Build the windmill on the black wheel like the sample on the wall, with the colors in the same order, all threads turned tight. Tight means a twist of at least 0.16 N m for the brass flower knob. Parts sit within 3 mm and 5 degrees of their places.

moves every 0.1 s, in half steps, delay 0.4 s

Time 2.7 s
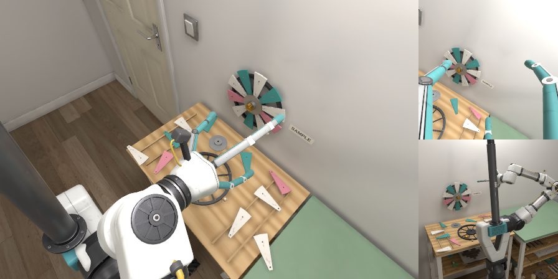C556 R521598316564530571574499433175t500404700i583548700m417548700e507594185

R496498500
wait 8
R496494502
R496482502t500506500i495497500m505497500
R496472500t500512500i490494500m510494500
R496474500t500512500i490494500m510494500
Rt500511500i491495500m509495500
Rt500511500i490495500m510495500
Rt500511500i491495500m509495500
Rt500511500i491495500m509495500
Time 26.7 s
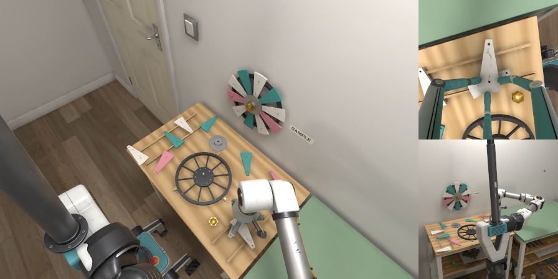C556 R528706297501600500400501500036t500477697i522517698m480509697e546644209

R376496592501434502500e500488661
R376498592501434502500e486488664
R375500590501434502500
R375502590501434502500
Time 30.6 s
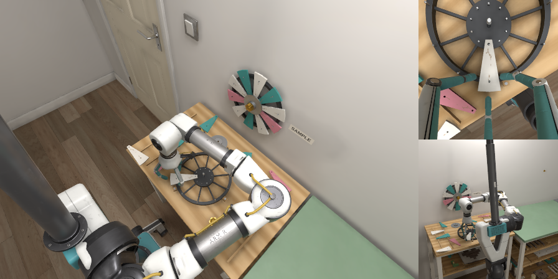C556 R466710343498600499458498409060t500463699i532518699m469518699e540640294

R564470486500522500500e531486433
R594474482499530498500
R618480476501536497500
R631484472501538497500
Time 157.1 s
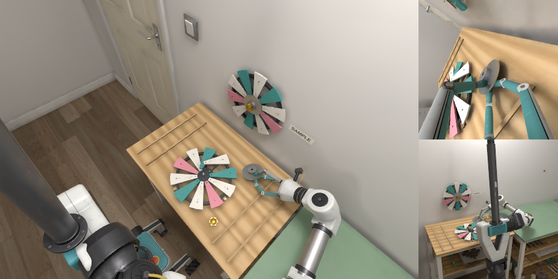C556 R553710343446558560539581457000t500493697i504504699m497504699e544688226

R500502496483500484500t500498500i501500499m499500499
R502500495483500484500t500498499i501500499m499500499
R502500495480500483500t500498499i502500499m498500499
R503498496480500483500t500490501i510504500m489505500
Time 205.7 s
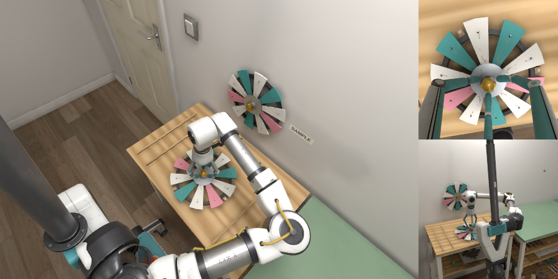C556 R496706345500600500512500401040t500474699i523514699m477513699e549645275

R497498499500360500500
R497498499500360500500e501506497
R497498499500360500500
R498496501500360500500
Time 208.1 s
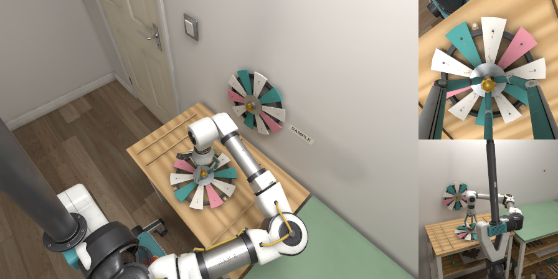C556 R496706345500600500542500591029t500479699i519510699m482510699e549649275

R498498501500640500500
R498498501500640500500
R498498501500640500500
R498498501500640500500
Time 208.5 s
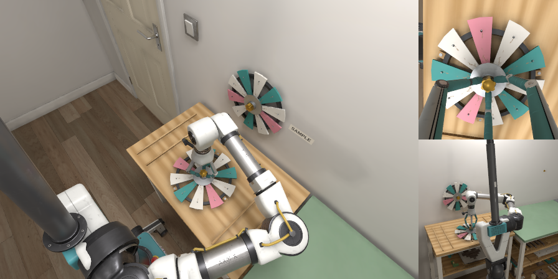C556 R496706345500600500596500529029t500479699i519510699m483510699e549648275

R497498499499640498500
R497498499499640498500e502490495
R497498499499640498500
R497498499502640499500
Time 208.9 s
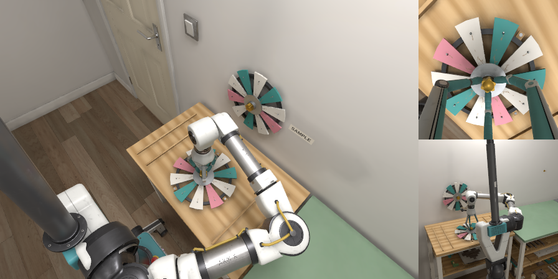C556 R496706345500600500585500448029t500479699i518510699m482510699e549647275

R497498499502640499500
R498498501500640500500
R498498501500642500500e500490496
R498498501500642500500
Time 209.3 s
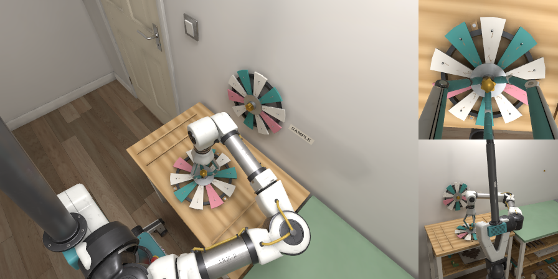C556 R496706345500600500518500402029t500479699i518510699m482510699e549645275

R497496499500640500500
R497496499500634500500
R497496499500608500500
R497496499500580500500
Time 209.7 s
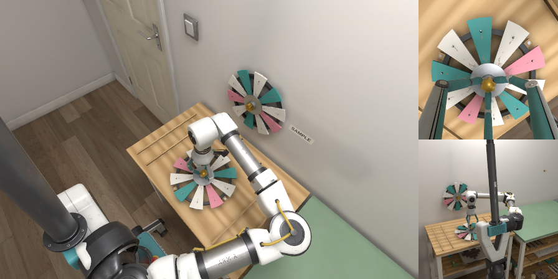C556 R496706345500600500438500421029t500480699i518510699m482510699e549644275

R497498499500558500500
R497498499500548500500
R497496499500546500500
R497496499500546500500e499492498
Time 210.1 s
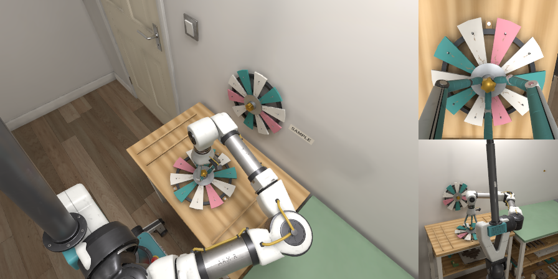C556 R496706345500600500401500484029t500480699i518510699m482510699e549642274

R498496501500546500500
R498496501500546500500
R497498499500546500500
R497498499500546500500
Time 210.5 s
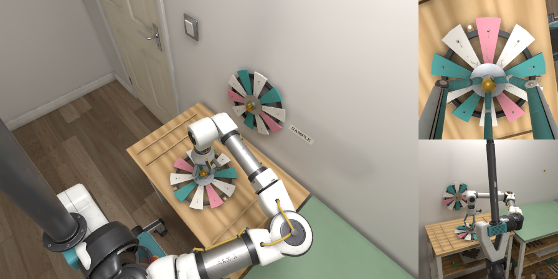C556 R496706345500600500401500514029t500480699i518510699m482510699e549642274

R497496499500546500500
R498496501500544500500
R498496501500530500500
hold
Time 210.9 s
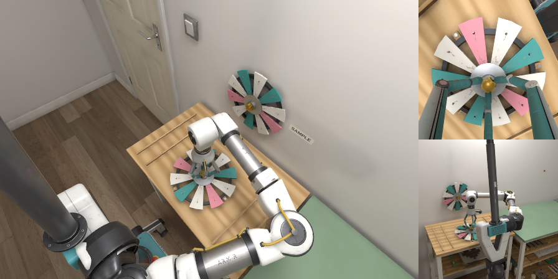C556 R496706345500600500409500541029t500480699i518511699m482511699e549641274

R496496500500504500500
hold
Rt500506498i491495498m509493497
Rt500505498i493496498m507495497
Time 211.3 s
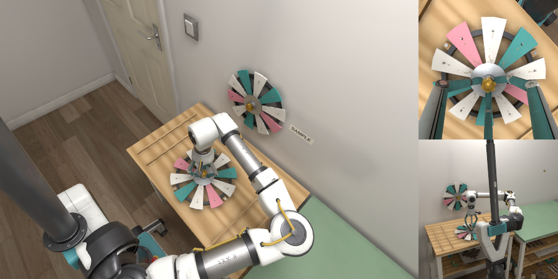C556 R496706345500600500421500561029t500480699i518511699m482511699e549640274

R497498499500496500500t500502499i498499499m502498499
R497498499500484500500t500499500i500501500m500501500
R497496499499444498500i501501500m499501500
R498496501499400498500t500498500i502501500m499501500
R498498501499368498500t500498500i503501500m498501500e502510499
R498500501500356500500t500497500i503501500m498502500
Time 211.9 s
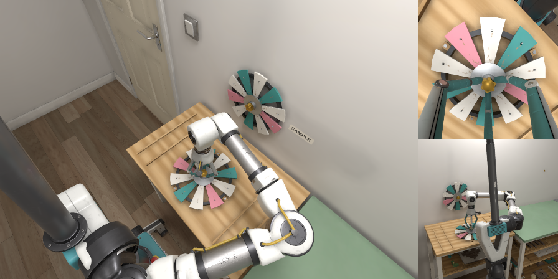C556 R496706345500600500421500561029t500479699i519510699m482510699e549640274

R497498499500352500500t500497500m498502500
R497498499500352500500m498501500
R497498499500352500500
R496498500500352500500e501508497
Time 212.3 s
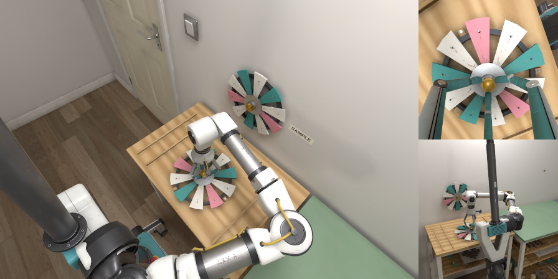C556 R496706345500600500402500517034t500477699i521512699m480512699e549641274

R496498500500352500500t500499500i501501500
R497498499500352500500
R497498499500354500500
R498498501500354500500
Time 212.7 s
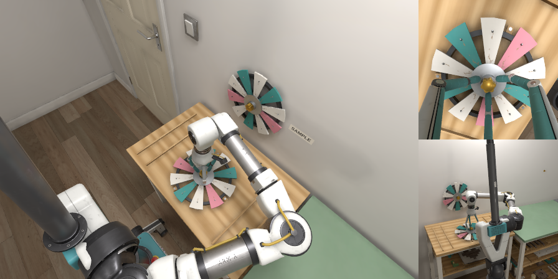C556 R496706345500600500424500435040t500474699i523513699m477513699e549644275

R498498501502352499500
R498498501502352499500e501506497
R497498499500352500500
R497498499499352498500
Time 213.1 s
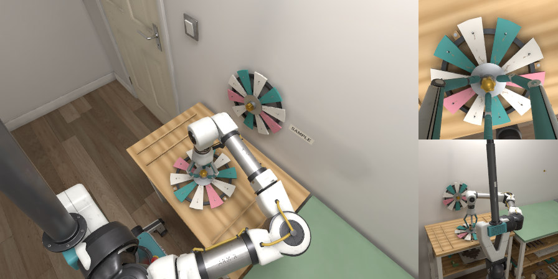C556 R496706345500600500503500400041t500473699i524514699m477513699e549645275

R496498500500352500500
R497498499500352500500
R497498499500354500500
R498496501500354500500e501504497
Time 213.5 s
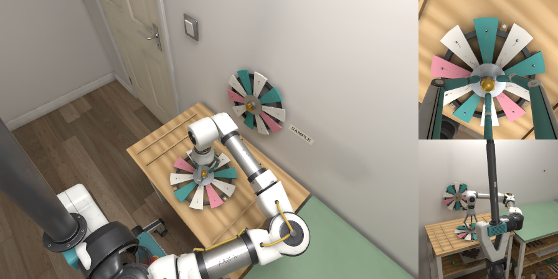C556 R496706345500600500579500439041t500473699i524514699m477513699e549646275

R496498502500352500500
R498498501500352500500
R497498499500352500500
R497498499500362500500
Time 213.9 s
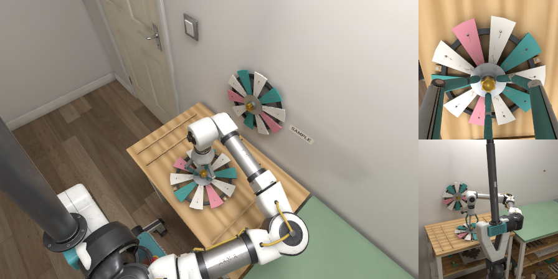C556 R496706345500600500597500523041t500473699i524514699m477513699e549648275

R497498499499402498500
hold
R498498501500484500500
hold
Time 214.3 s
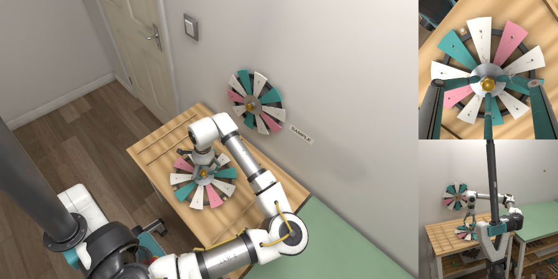C556 R496706345500600500543500590041t500473699i524514699m477513699e549649275

hold
hold
R496498500499504498500t500501500i498499500m502499500
R496498500499516498500t500507500i493496500m507496500
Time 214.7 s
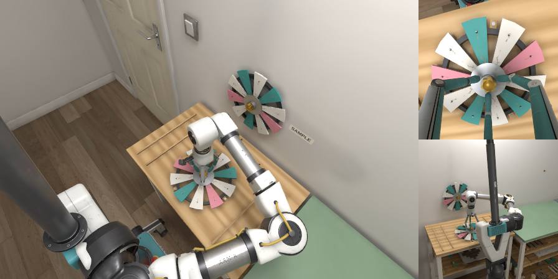C556 R496706345500600500502500600041t500473699i524514699m477513699e549650276

R496498500499556498500t500511500i490494500m510495500e501492497
R497496499502598499500t500501500i498499500m502499500
R497496499502628499500t500502499i494497498m506496498
R497498499500640500500t500507497i488495495m511492495
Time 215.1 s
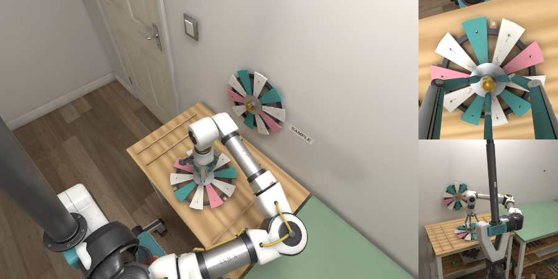C556 R496706345500600500502500600041t500473699i523513699m477513699e549650276

R498498501500642500500t500509497i486494495m512490495
R497498499500644500500
R497498499502642499500i487495496e503492492
R497498499502644499500
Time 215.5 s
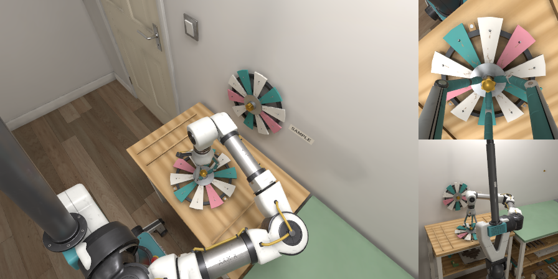C556 R496706345500600500547499588031t500478699i520510700m482512700e549648276

R497496499500642500500
R497496499500644500500
R498496501500642500500
R497496499502644499500e500492496
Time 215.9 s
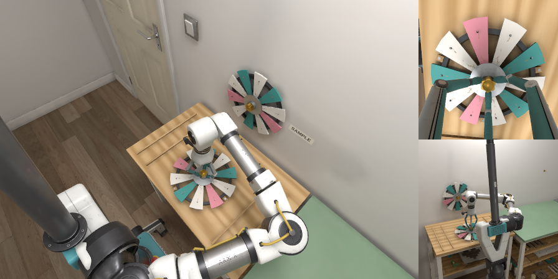C556 R496706345500600500598500522029t500479698i518510699m482510699e549648276

R497496499502644499500
R497496499502644499500
R498496501500642500500
R498496501500642500500e500490496
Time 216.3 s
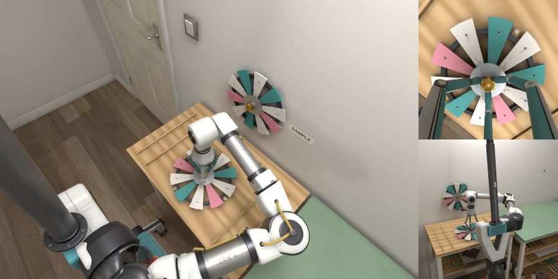C556 R496706345500600500580500440029t500479698i518510699m482510699e549647275

R498496501500642500500
R496496502500636500500
R497496499500596500500
R498496501500550500500
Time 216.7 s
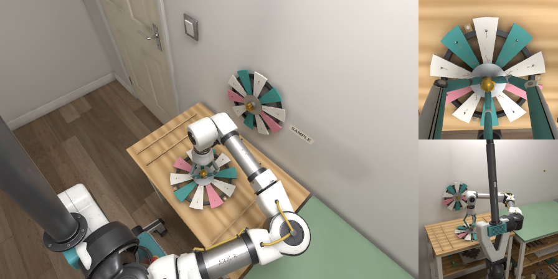C556 R496706345500600500507500400029t500479698i518510699m482510699e549645275

hold
hold
hold
R497496499500504500500t500510497i485493495m515489494
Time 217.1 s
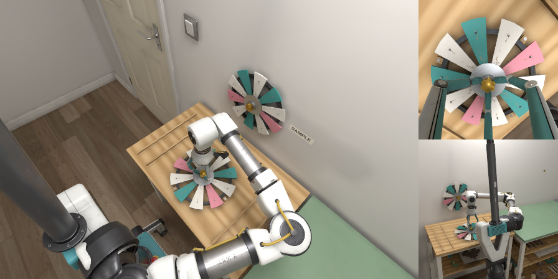C556 R496706345500600500435500424029t500479698i518510699m482510699e549644275

R497496499500510500500t500517494i476488490m524484489
R497496499500524500500t500518494i475487489m526483488
R496496502499536498500t500518494
R496496502499544498500
R496496502499546498500
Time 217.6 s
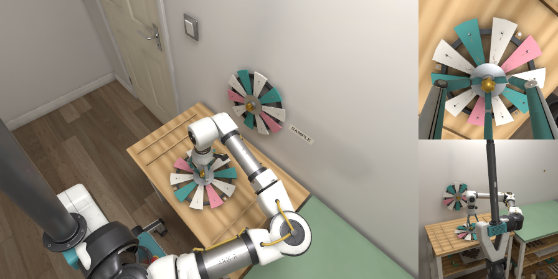C556 R496706345500600500429500429028t500479698i518510699m482510699e549644275

R497496499502546499500
R497496499502548499500
R497496499502548499500e503492492
R498496501500548500500
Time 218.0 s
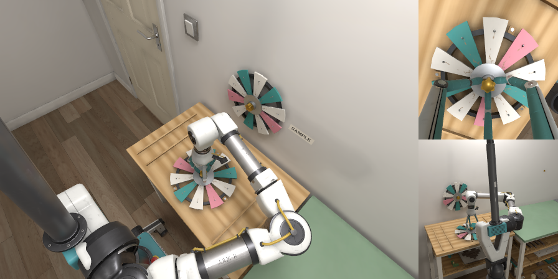C556 R496706345500600500418500443027t500480698i517510699m482510699e548643275

R498496501500546500500
R498496501500546500500
R497496499500546500500
R497496499500548500500
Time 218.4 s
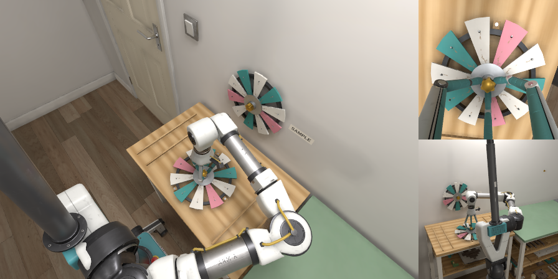C556 R496706345500600500405500469027t500480698i517510698m482510699e549643274

R497496499500548500500i473489489m523481489
R497496499500548500500
R497496499500548500500i471492490m522478489
R498496501500548500500i471494490m521476489
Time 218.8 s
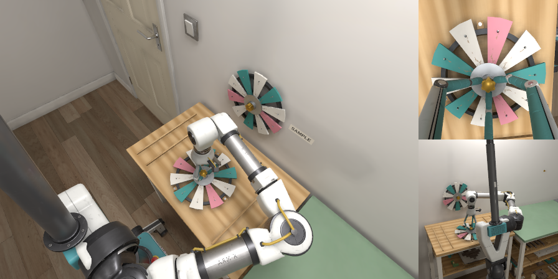C556 R496706345500600500400500496027t500480698i518509699m484511699e549642274

R498496501500548500500i470496490m520475489
R498496501499546498500i470497490m520474489
R498496501499536498500i469498490m519473489
R497496499500526500500
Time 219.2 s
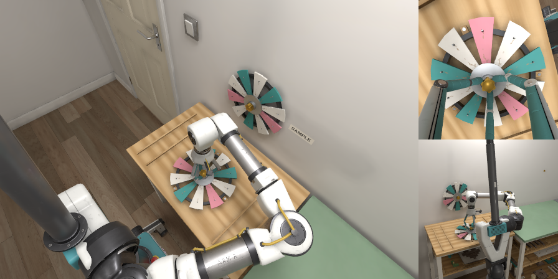C556 R496706345500600500403500525027t500480698i519506698m485514699e549642274

R497496499500520500500
R497496499500518500500
R497496499500518500500
R497496499500516500500t500517495i469497489m520474488
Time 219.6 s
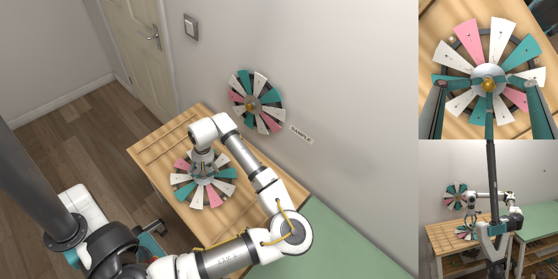C556 R496706345500600500413500549027t500480698i519507699m484512699e548641275

R497496499500512500500
hold
R497498499500500500500
hold
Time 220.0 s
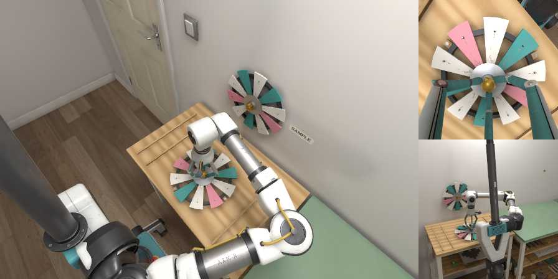C556 R496706345500600500419500558027t500480698i518508699m484511699e549641274

hold
hold
hold
Rt500515495i475495491m519479490
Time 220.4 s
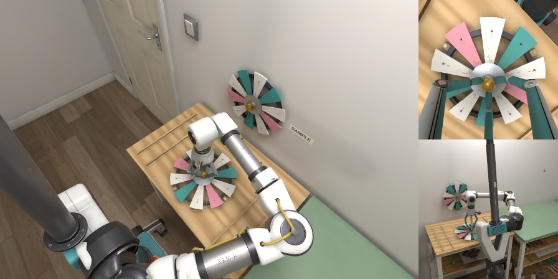C556 R496706345500600500421500561027t500480698i518509698m483511699e549641274

Rt500506498i489498497m507490497
R497496499t500499500i501500500m499500500
Rt500499500i501501500m499500500
Rt500498500i501501500m499500500
Rt500498500i501502500m499500500
Rt500496500i504503500m496502500
Rt500495501i505503500m494503500
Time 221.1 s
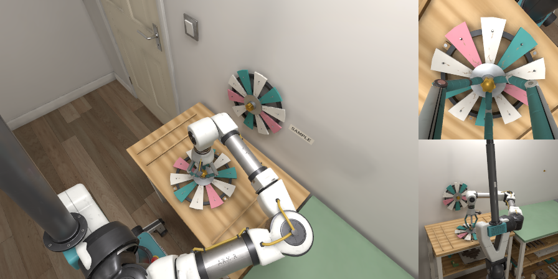C556 R496706345500600500420500560030t500479698i519509699m482512699e549641274

Ri504503500m495502500
Rt500497501
Ri501501501
hold
hold
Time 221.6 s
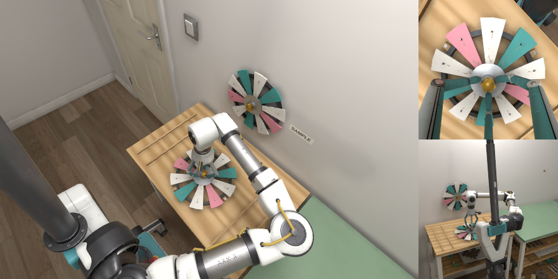C556 R496706345500600500421500561040t500474698i523513699m477514699e549641274

R498486501t500495500i504502500m495502500
R498472501t500489500i509505499m491505500
R498454501t500489500i510506499m490506500
R496444500501498497500i506504500m494504500
R494446501502486490500
R493450499503470479500
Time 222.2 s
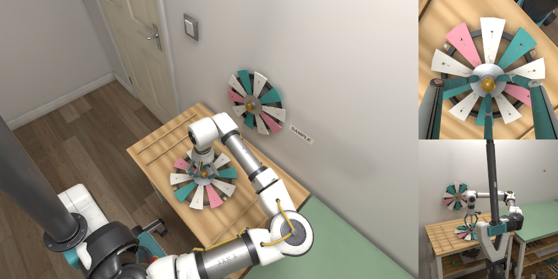C556 R496705345500600500421500561048t500470699i526515700m474515699e549641274

R490446498507450465500
R491436500512432453500e479416506
R496426500522420446500e483402475
R504422500530412444500e492416444
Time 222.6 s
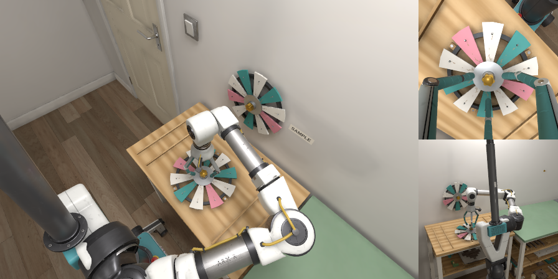C556 R496697345501600501419501559069t500459699i535521699m465521699e548636275

R515428504537410450500e510456408
R526440512541414457500e527502381
R530464516539428467500e539546377
R530486514533444477500e534566389
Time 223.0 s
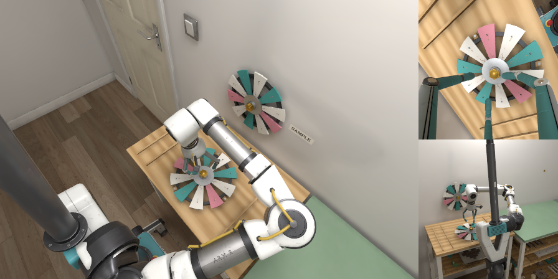C556 R497687346523596513406519528069t500459699i535521699m465521699e544623277

R519502511521464485500
R508502507512480492500
hold
hold
